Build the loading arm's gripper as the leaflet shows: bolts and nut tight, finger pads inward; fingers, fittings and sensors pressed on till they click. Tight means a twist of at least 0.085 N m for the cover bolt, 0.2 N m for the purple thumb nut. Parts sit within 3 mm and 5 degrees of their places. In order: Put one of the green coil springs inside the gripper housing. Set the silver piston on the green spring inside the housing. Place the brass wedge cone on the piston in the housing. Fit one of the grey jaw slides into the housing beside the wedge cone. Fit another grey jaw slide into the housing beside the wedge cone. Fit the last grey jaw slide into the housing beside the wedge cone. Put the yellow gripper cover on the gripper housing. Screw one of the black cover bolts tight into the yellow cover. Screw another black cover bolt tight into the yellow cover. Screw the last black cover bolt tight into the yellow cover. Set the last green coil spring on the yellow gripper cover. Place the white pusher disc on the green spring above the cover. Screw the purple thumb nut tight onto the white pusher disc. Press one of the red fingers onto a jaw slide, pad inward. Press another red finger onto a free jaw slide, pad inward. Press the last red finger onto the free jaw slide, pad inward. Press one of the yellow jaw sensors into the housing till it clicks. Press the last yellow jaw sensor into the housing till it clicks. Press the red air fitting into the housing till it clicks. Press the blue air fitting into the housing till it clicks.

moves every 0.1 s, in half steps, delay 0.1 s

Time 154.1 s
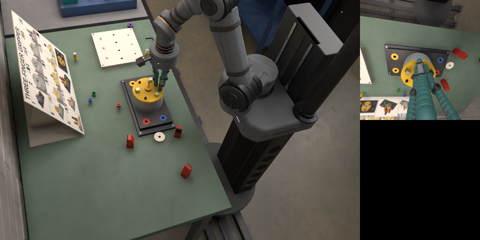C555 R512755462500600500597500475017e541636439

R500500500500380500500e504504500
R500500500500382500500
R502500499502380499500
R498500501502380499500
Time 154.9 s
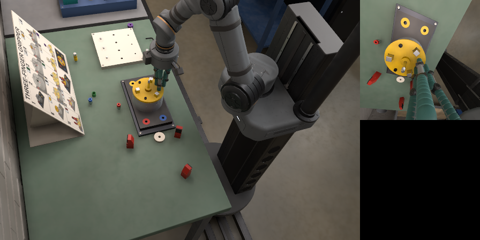C555 R512755462500600500503500600017e541636439

R498500501500380500500
R500500500500382500500
R500500500502382499500
R500500500502380499500
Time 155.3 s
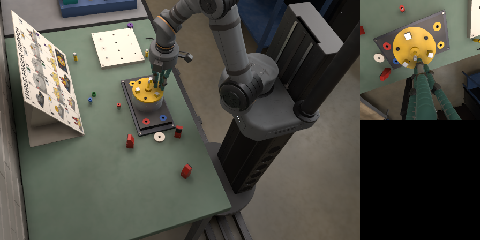C555 R512755462500600500424500566017e541635439

R500500500500388500500e502500499
R500500500500428500500
hold
hold
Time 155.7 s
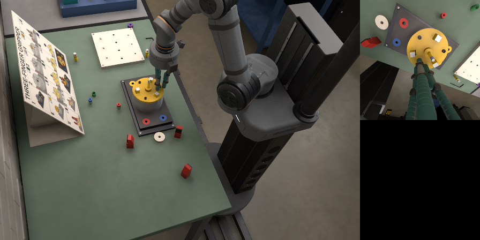C555 R512755462500600500400500495017e541635439

hold
R500500500500500500483
hold
hold
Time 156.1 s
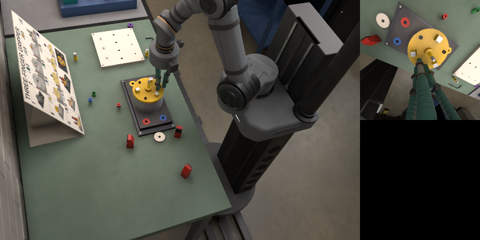C555 R512755462500600500400500495016e541635439

hold
R500500500
hold
R500500500500508500500
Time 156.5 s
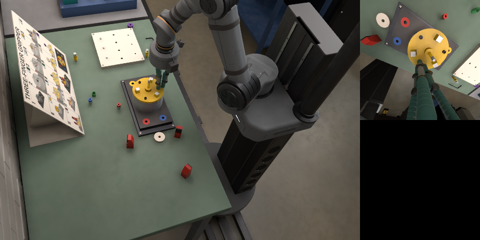C555 R512755462500600500400500495008e541635439

R500500500500550500500
R500500500500594500500
R500500500498614501500
R500500500498620501500
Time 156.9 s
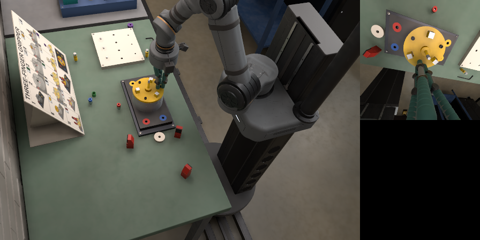C555 R512755462500600501405500530007e541635439

R500500500498620501500
R500500500500620500500
R500500500500620500500
R500500500498620501500
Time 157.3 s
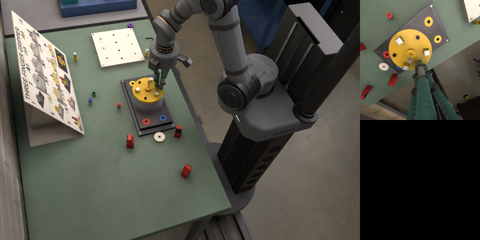C555 R512755462500600501464500593007e541635439

R500500500498620501500
R500500500498620501500e506504499
R500500500500620500500
R500500500500620500500
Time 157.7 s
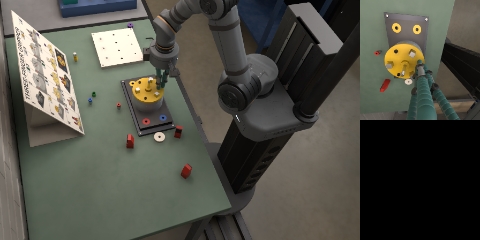C555 R512755462500600500550500586007e541636439

R500500500500620500500
R500500500500620500500
R500500500500620500500
R500500500500620500500
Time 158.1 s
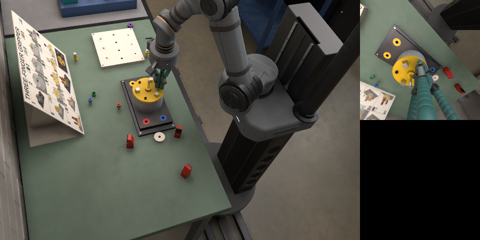C555 R512755462500600500600500503007e541636439

R500500500500620500500
R500500500500618500500
R500500500500620500500
R500500500500620500500
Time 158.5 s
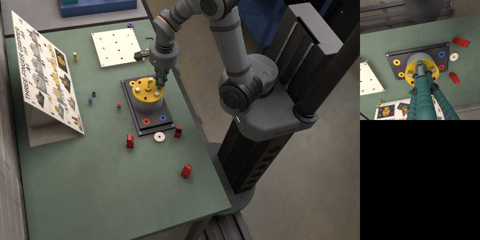C555 R512755462500600500573500432007e541636439

R500500500500620500500
R500500500500620500500
R500500500500618500500
R500500500500612500515e505504497
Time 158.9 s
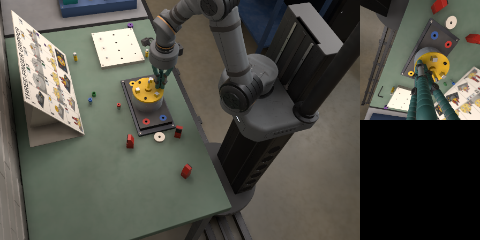C555 R512755462500600500481500402007e541636438

R500500500500570500509
R500500500500524500500
R500502500500504500500
R500502500500492500500
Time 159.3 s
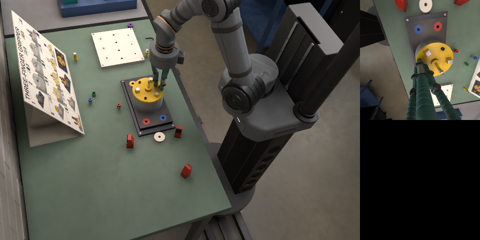C555 R512755462500600500442500418016e542637438

R500500500500450500500
R500498500500404500500
R500500500500382500500
R500500500500380500500
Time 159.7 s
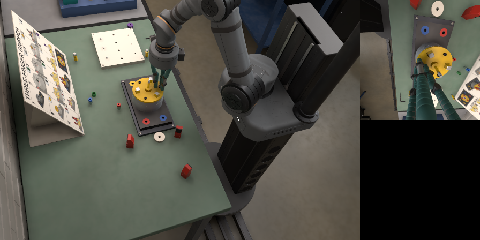C555 R512755462500600500475500403016e542636438

R500500500500380500500
R500500500500380500500
R500500500500382500500e503500498
R500500500500380500500
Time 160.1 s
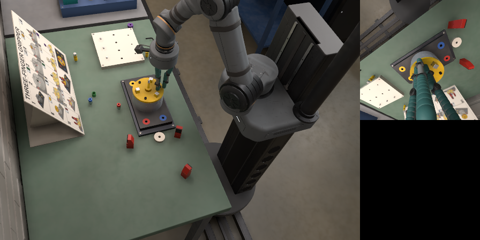C555 R512755462500600500568500427016e541636438

R500500500501380502500
R500500500500380500500
R500500500500380500500
R500500500500382500500
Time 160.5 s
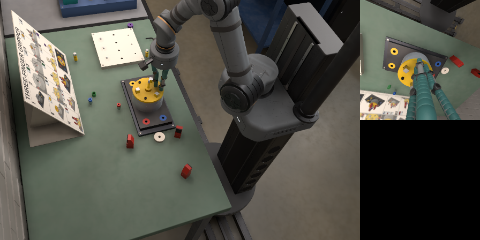C555 R512755462500600500600500497016e541636438

R500500500500382500500
R500500500500380500500e503506501
R500500500500380500500
R502500499500380500500
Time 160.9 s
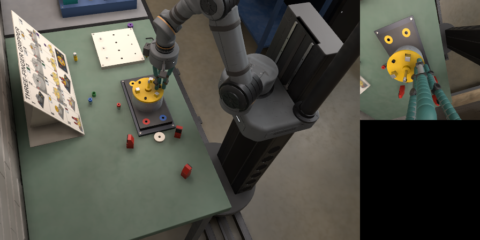C555 R512755462500600500565500576016e541636439

R498500501502380499500
R498500501502382499500
R502500499500382500500
R502500499500380500500
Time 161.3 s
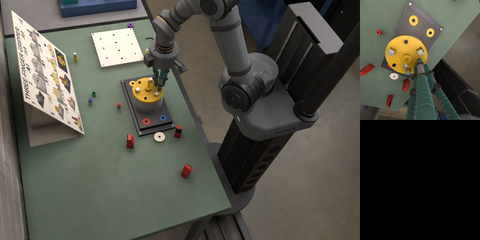C555 R512755462500600500482500598016e541636439

R500500500500380500500
R498500501500380500500
R498500501500382500500
R501500502502388499500
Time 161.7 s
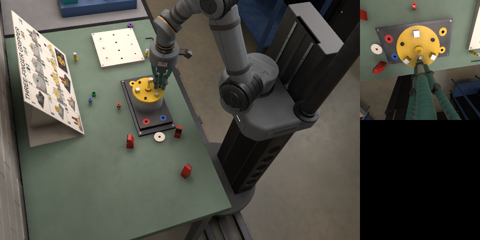C555 R512755462500600500407500537016e540635439

R501500502502430499500
R500500500500474500500
hold
hold
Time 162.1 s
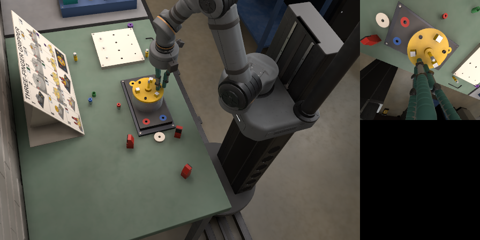C555 R512755462500600500400500495016e540635439

R500500500500500500483
hold
hold
hold
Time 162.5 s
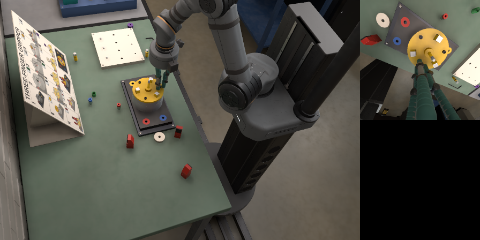C555 R512755462500600500400500495010e540635439

R500500500
hold
R500500500500508500500
R500500500500550500500
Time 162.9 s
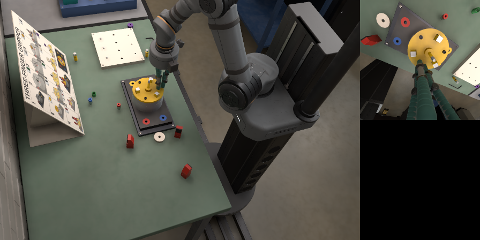C555 R512755462500600500400500495007e540635439

R500500500500594500500
R500500500500614500500e503508498
R500500500500620500500
R500500500498620501500
